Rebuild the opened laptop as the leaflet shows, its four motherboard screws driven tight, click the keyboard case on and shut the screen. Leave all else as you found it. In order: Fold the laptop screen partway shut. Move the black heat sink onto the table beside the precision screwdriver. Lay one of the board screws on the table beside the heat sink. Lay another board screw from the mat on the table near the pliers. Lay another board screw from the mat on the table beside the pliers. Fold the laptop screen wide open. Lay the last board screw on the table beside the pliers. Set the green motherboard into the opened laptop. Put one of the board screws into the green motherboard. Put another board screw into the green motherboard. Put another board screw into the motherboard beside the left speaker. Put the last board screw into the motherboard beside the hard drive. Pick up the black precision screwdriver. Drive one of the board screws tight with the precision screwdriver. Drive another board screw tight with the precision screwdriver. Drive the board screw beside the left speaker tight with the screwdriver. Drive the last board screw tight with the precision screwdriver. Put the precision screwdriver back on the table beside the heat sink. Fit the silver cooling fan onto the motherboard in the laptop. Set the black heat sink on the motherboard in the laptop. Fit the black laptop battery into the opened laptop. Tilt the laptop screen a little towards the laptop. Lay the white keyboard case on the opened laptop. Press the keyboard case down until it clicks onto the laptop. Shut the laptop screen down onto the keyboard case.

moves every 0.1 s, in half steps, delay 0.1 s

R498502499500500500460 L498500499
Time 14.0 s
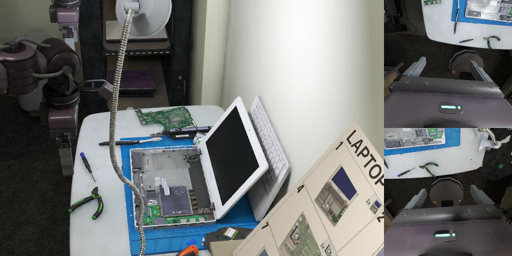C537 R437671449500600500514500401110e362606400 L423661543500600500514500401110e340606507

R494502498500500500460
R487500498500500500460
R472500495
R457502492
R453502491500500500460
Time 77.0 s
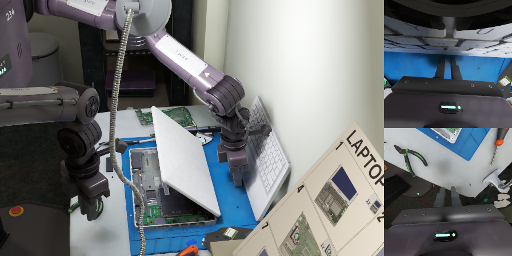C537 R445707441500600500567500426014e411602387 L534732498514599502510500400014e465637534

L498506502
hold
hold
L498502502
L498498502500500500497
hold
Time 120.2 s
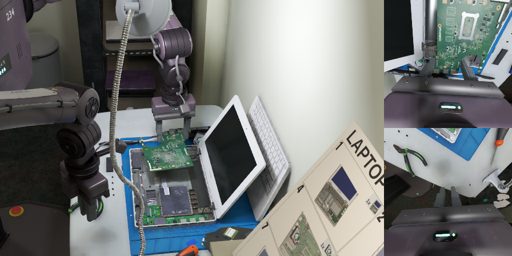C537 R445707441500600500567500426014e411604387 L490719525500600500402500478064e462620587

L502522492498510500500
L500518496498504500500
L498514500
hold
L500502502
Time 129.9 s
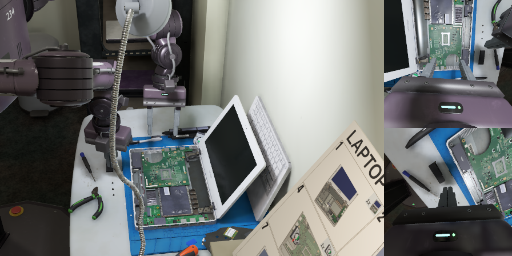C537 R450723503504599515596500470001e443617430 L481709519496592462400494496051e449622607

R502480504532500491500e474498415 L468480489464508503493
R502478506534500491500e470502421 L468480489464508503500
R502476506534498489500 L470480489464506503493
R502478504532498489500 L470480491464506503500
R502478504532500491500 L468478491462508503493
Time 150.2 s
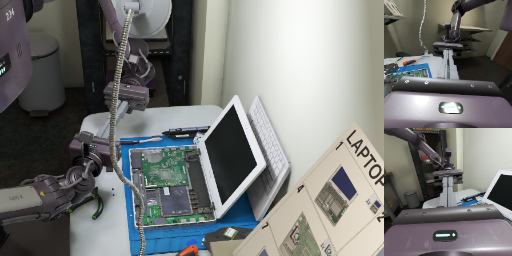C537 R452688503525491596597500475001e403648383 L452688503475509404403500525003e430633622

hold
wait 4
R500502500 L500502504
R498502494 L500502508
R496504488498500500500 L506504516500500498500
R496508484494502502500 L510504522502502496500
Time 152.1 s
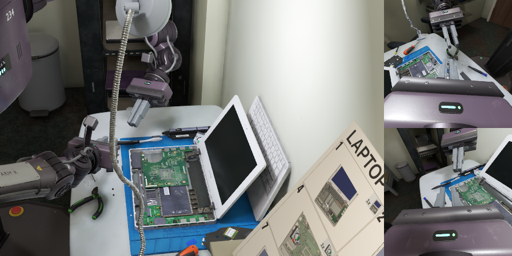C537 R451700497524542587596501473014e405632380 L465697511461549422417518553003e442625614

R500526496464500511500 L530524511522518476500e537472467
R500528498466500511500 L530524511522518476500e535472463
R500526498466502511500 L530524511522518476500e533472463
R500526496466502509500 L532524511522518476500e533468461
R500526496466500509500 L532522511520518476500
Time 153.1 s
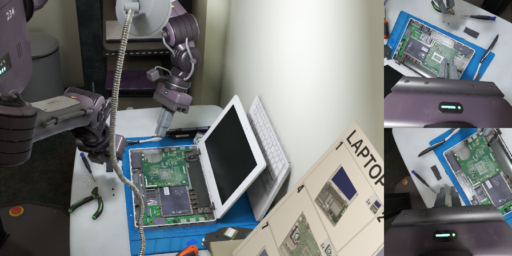C537 R451713494513589544596501471014e428617399 L482709517471589464449518584003e457613595

R498522494466500511500 L534520511520518476500
R498522494466500509500 L534520513523518474500
R498522494468502509500e534484579 L532520513522518476500e515498462
R498526496470502507500 L532520511520518476500e515506466
R500530498476500506500 L528526509518514480500
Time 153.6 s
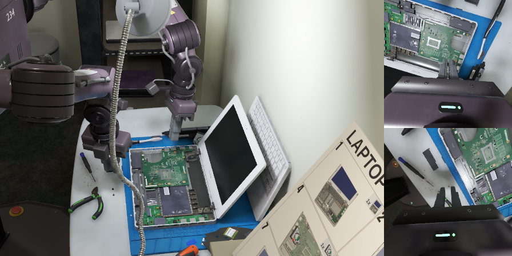C537 R451719492504599513595501470014e440613420 L491714520488598487468508594003e462611584

R498532498486500504500 L520532506514510484500
R498528498492500502500 L512538504508508490500
R500522500 L506542504504504496500
R500514502 L502536502
L500526502
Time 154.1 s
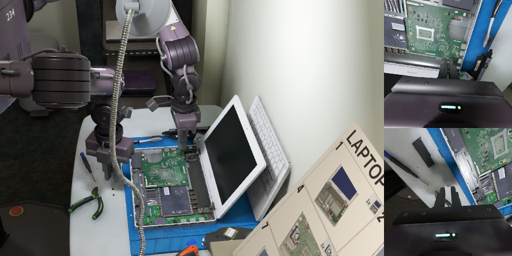C537 R451726491500600500595499470014e443616431 L496723521499600500478500598003e466614576

R498502502 L498516502
hold
hold
hold
L500504500
L500510500
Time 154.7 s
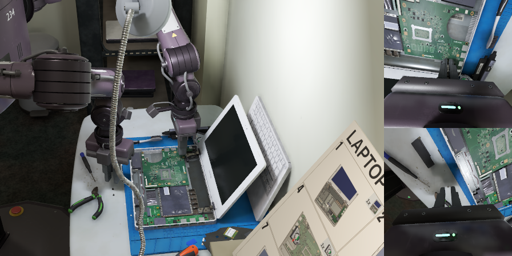C537 R451727491501600500595499470014e443617431 L496727522499600500478500598003e466616575

L498514500
L498516500
L500512502
L500508502
L500506502
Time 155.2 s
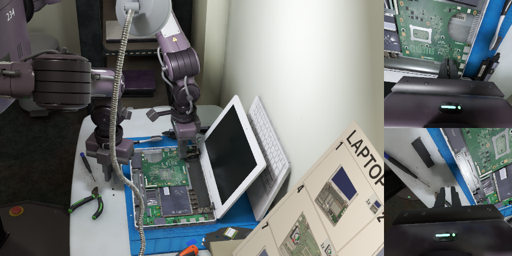C537 R451727491501600500595499470014e443617431 L496730521499600500478500597003e467618574

L500506502
L500506502e500510504
Le500512506
L498502502
hold
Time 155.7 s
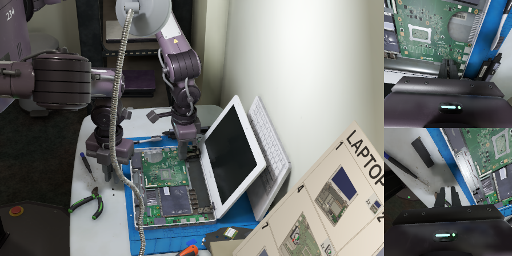C537 R451727491501600500595499470014e443616431 L497731521499600500478500598003e467620575

hold
hold
hold
L500502502500500498510
L500502502500500498508
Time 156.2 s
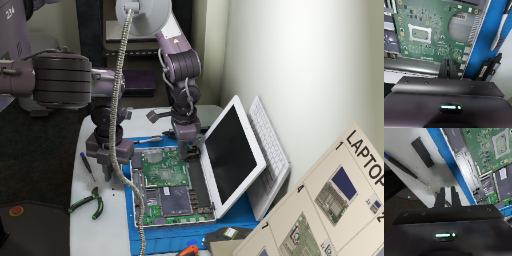C537 R451727491501600500595499470014e443616431 L497731521499600500478500597003e467620575

hold
hold
hold
hold
hold
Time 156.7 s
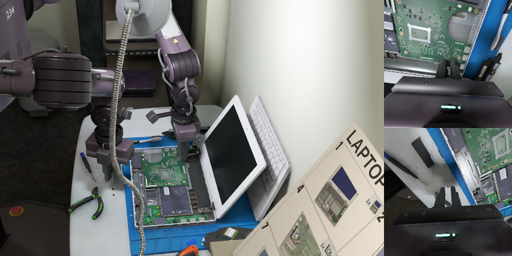C537 R451727491501600500595499470014e443616431 L497731521500600500478500597011e467620575

hold
R500508502
R500514502
R498522502500500502500
R500526502
R500526502
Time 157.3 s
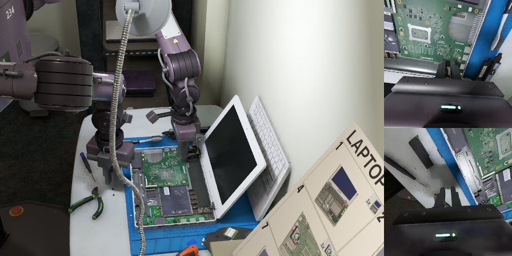C537 R451731491500600500595500470014e444619432 L497731521500600500478500597011e467620575

R500522502
R500516502
R500510502
hold
hold
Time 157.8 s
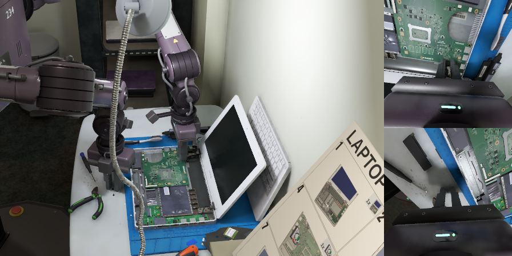C537 R452734491500600500595500470014e444621433 L497731521500600500478500597011e467620575

R498502502
R498498502
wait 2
R500500500500500500497
R500500500500500500496
hold
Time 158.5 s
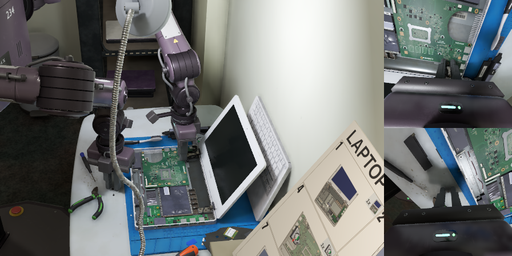C537 R451734491500600500595500470014e444621433 L497731521500600500478500597011e467620575

hold
hold
R500502502500500500497
hold
R498502502500500500497
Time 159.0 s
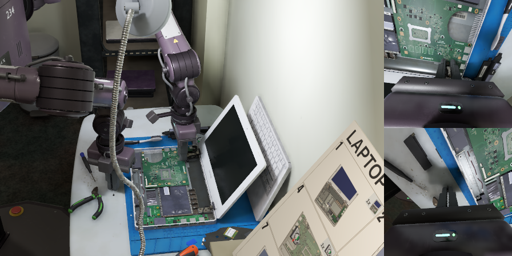C537 R452733491500600500595500470003e444621433 L497731521500600500478500597011e467620575

hold
hold
hold
R500494502 L498494500
R500486502 L498484500
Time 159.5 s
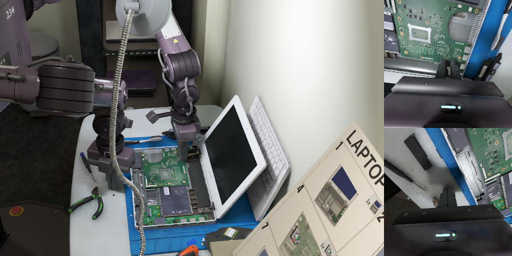C537 R451733491500600500595501470000e444621432 L497731521500600500478500597011e467620575

R500478500 L500470502
R498472502502500500500 L500460502
R498470506506500498500 L496458502498498502500
R500472506512500496500e489474466 L492462502494496506500
R500478508520500494500 L484472498490494510500
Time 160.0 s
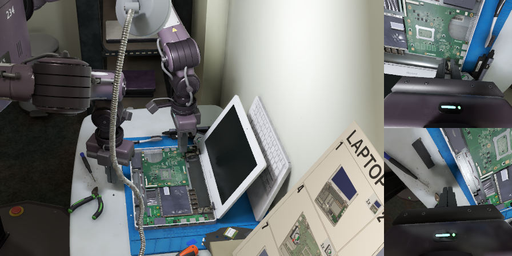C537 R451727491500600503595501470000e443617429 L496722521500600499477501597011e465616578

R500482510526500493500 L478480498488490514500
R502480512530498491500 L470484495484486520500
R502478514532498489500 L466484493480482524500
R500478514532500489500 L466484493478482524500
R500478514532500491500 L466482493478482522500
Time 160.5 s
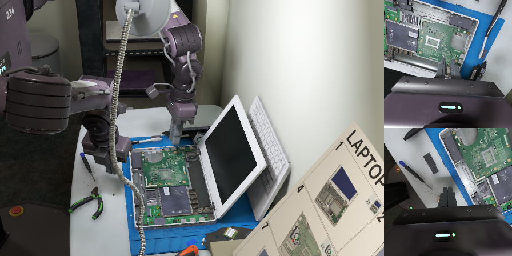C537 R452720494508596528596501471000e437616412 L490715519486598484465510593011e462616587

R500478514534500491500e453514431 L466482493478482524500
R500476514534498491500e453516439 L466482493478482524500
R500476512532498489500e451520443 L466480493478482524500
R500476512534500489500e449524447 L466480493478482524500
R500474512534500491500 L468480493478482522500
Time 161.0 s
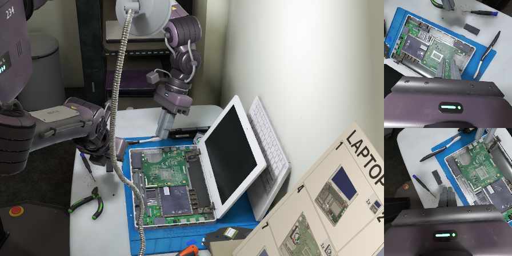C537 R452713497515581556596501472000e425621395 L481710517470587460447519582011e456621598

R500474510532498491500 L468480495478484522500
R500474510532498489500 L468480495478484524500
R500474512534500489500 L468480493478482524500
R500474510534500491500 L468480493478482524500
R500474510534500491500 L470478493478482524500
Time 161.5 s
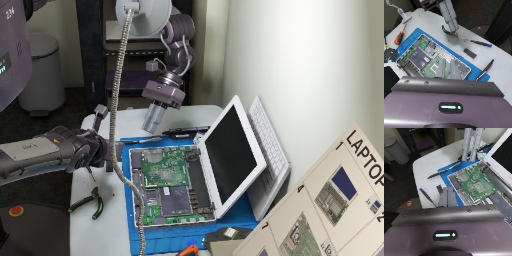C537 R452705500522557579596501473000e413629384 L472703515462568438429522567011e447626609

R500472510534500491500 L472478495478482524500
R500472508532498489500e478522492 L470478495478484524500
R498472508532498489500e484522496 L470478495478484524500
R498472508534500491500e486526498 L472478495478482522500
R498472506534500491500 L472478495478482522500
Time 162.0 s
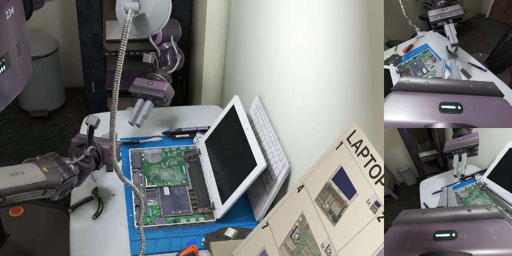C537 R452697502525527593597500474000e406637381 L464697513461544419415517550011e437631617

R500472506532500489500 L474478495478482524500
R500476504528500491500 L474480497478482524500
R498480504524500492500 L474480495480482522500
R498486504518498494500 L476482492482486520500
R500494504512498496500 L482486488486488516500
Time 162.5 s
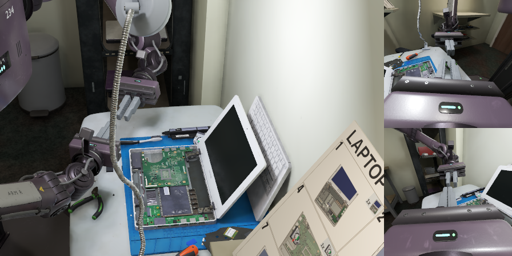C537 R451689503525495597597500475000e404647383 L455690510471516406405505530011e426633623

L486494482490492510500
L488500480
L492502484
L498504490
R500502502
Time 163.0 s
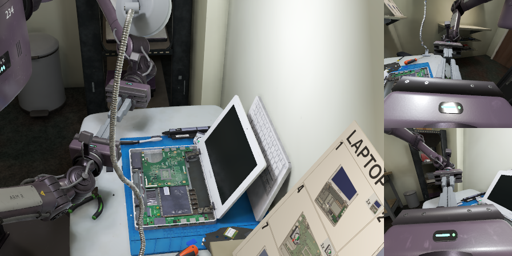C537 R452688503525491597597500475000e404648383 L452688506475509404403501525011e426634623

hold
L500502502
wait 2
L500506500
L498508498
L496510498
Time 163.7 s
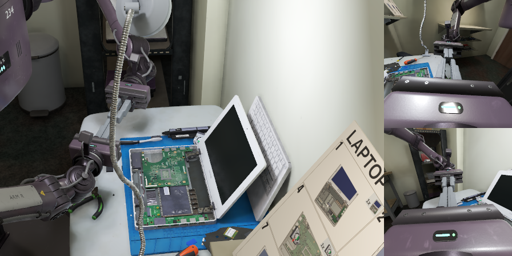C537 R452688503525491597597500475000e404648383 L452688505475509404403501525011e427635623

L496508496
L498506494
L498504494
L500502496
hold
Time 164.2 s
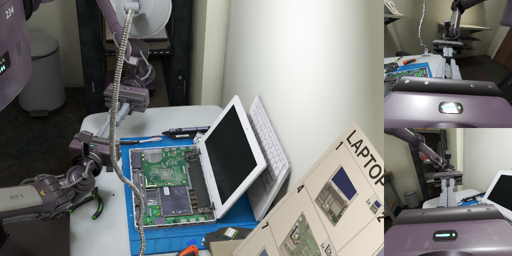C537 R452688503525491597597500475000e404648383 L452690503475509404403501525011e428636622

R500502502
L500502500498500500497
hold
hold
L500502500500500500497
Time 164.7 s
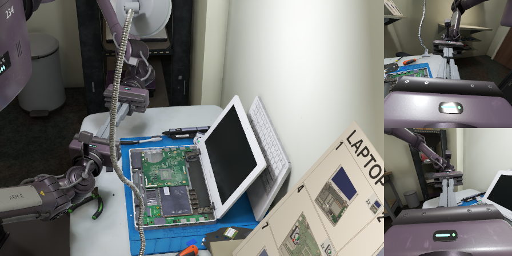C537 R452688503525491597597500475000e404648383 L452690503475508404403501525006e428636622

hold
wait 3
R500502502500500500513 L498502502500500500505
hold
hold
R502502502
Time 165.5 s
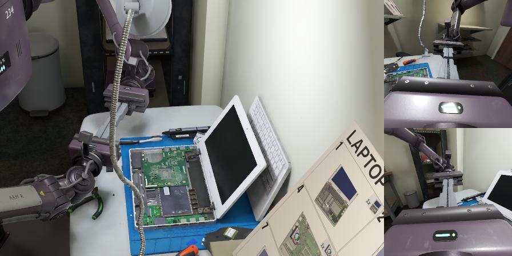C537 R451688503525491597597500475009e404648383 L451689503475509404403501525003e428636622

hold
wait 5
R500502500 L502502504
R498502494 L502502508
R496506488498500500500 L506502514502500500500
R494508482494502502500 L508504520504498500500
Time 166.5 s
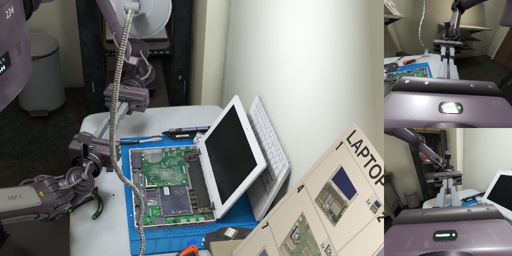C537 R451688502525491597597500475013e403647383 L452690504475509404403501525003e428636622

R496512482488502504500 L510508522510498500500
R498520484482500506500 L510512522516496498500
R500524488474500507500 L514518518524494498500
R502526494468500511500e500458490 L514524512530494499500
R502530496466500511500e502462492 L514526510534494497500
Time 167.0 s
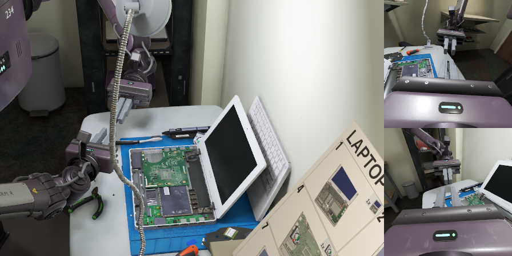C537 R451693497526509596597500474013e400641379 L455692509479524405402498521003e424632624

R502530496466500509500e496472492 L514526512534492497500
R502528496466502511500e500476496 L512526512534492499500
R504528496466502511500e508478500 L512526512534494499500
R502528494466500509500e518472504 L514526512534494497500
R502528492466500509500 L514526512536492497500e520492492
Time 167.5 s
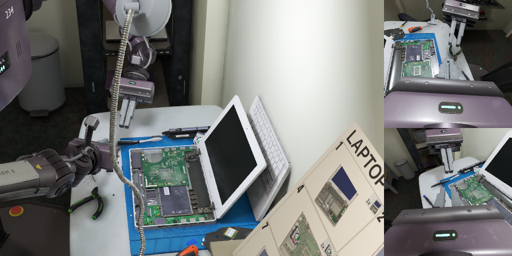C537 R451700496524542587596501473013e401634378 L458699512485554417401494513003e424630625

R502528494464500511500 L514526512534492499500
R502526494464500511500 L514524514534492497500
R502526492466502511500 L514526516534492497500
R500526492466502511500 L514524514534494497500
R502528490466500509500 L512524514534494499500
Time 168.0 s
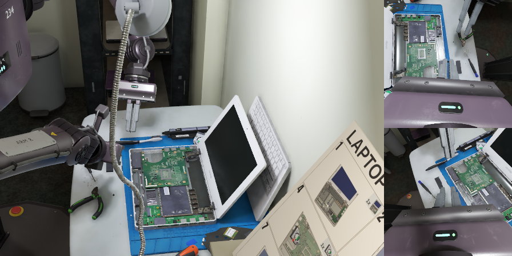C537 R452707493519571568596501472013e411626383 L462706516493578438400493503003e430629622

R502526490466500509500 L512522516534492499500
R500524490466502511500 L512522516534492497500
R500524490466502511500 L514520516536492497500
R502524490464500509500e555468563 L514522516536492499500
R500524490464500509500e553468569 L512520516534494499500e555490443
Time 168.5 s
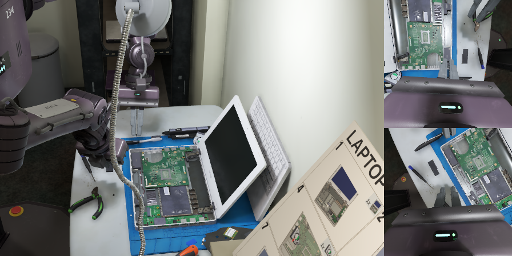C537 R452714490512590541596501471013e425620395 L465711520497595468400495494003e443629612

R500522490466502511500e547476569 L510520516532494497500e551488441
R498520490466502511500 L510522514532494497500e549490439
R498522490468500509500 L508528514526494499500e541484443
R500526492472500507500 L506534510520496498500e531490455
R500530494478500506500 L504538508512498498500e519502468
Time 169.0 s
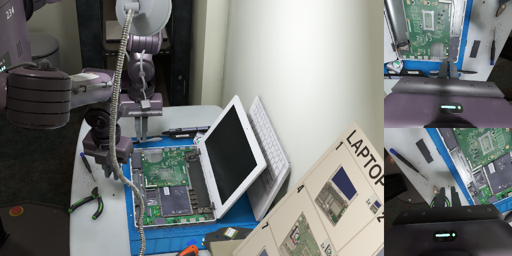C537 R453720486503599510595500470013e438614415 L468717524500600495401499487003e457627597

R498532498484500506500 L500540504506498498500e510512482
R498528498 L500534502e506508488
R498522500 L498524502e502508494
R498512500 L500512500
R498506502498500500500
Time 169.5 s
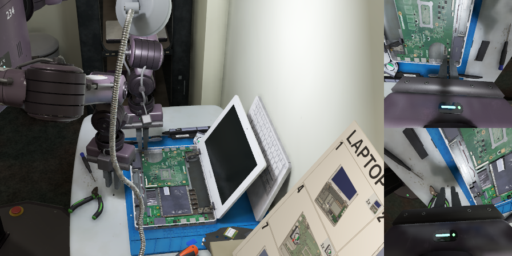C537 R453726485500600501595500470013e442617424 L469726524501600500401501486003e460629592

R500504504
hold
hold
L498506502
L498510504
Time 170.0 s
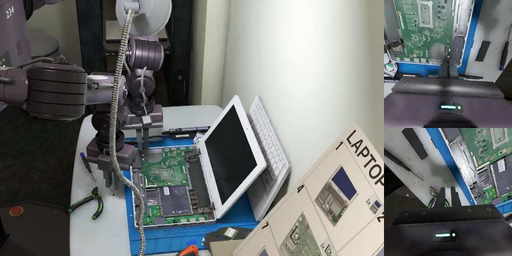C537 R453727485500600500595500470013e442618425 L469726524501600500401501486003e460630592

L498514508
L498518508
L498516506
L498512504
L498508502
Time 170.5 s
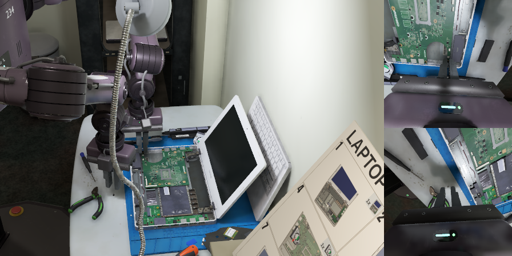C537 R453727485500600500595500470013e442618425 L468730526501600500401501486003e459631592

L498506502
L500506502
L500508502
hold
hold
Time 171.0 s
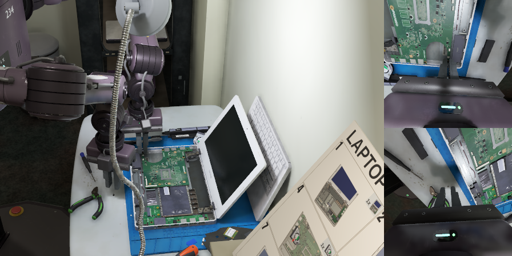C537 R452727485500600500595500470013e442618425 L468730526501600500401501486003e459632592

L500504502
L500502502
L500500502
L498498502
hold
L500504502
L500506502
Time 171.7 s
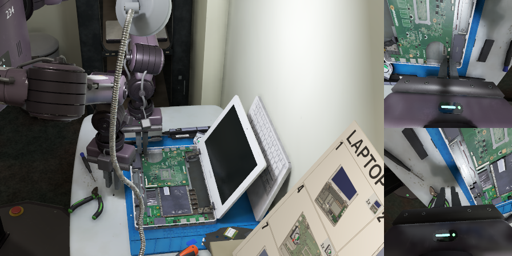C537 R453727485500600500595500470013e442618425 L468730526501600500401501486003e459631593

L500506502
L498506502
hold
L498504502
hold
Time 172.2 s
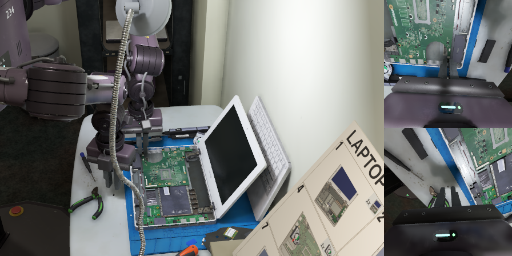C537 R453727485500600500595500470013e442618425 L468731526501600500401501486003e459632592

hold
hold
L500502500500500500510
L500502500500500500508
hold
hold
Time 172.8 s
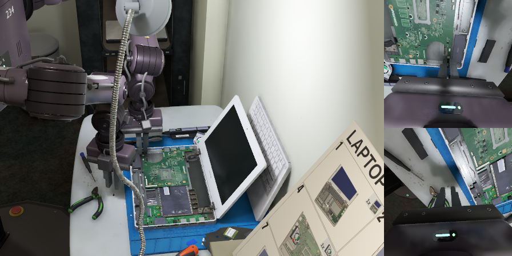C537 R453727485500600500595500470013e442618425 L469731526501600500401501486011e459632592

hold
hold
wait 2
R500508500
R500514502
R498522502
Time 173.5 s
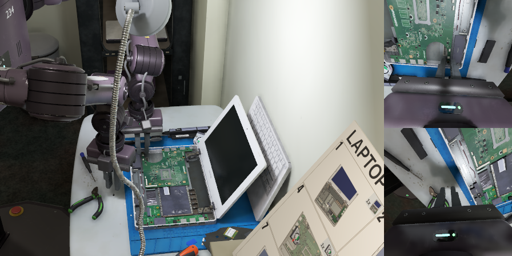C537 R453728485500600500595500470013e442618425 L469731525501600500401501486011e459632592

R498526502
R500526502
R500522502
R498516502
R500510502
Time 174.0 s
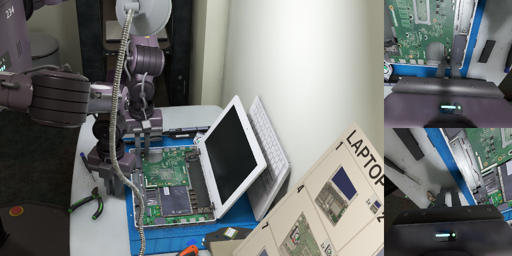C537 R452734485500600500595500470013e443622427 L469731525501600500401501486011e459632592

hold
hold
R500502502
R500498502
hold
hold
